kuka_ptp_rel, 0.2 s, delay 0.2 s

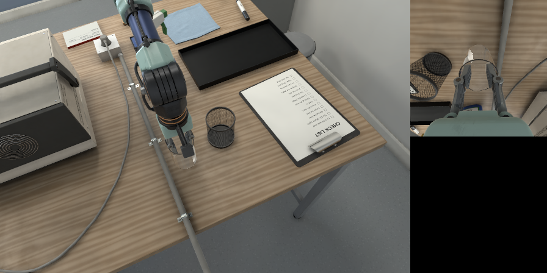R joints 3 14 59 0 -73 -3, 400 -21 931, 0 0 -100, 0 -100 0, 32. Torso joints 580. Camera 765 -69 1538, -50 16 -85, 40 91 -7

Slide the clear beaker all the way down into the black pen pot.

PTP_REL {A1 -0.34, A2 -2.28, A3 11.32, A4 -0.22, A5 -8.87, A6 -1.16}
GRIP(34.2)
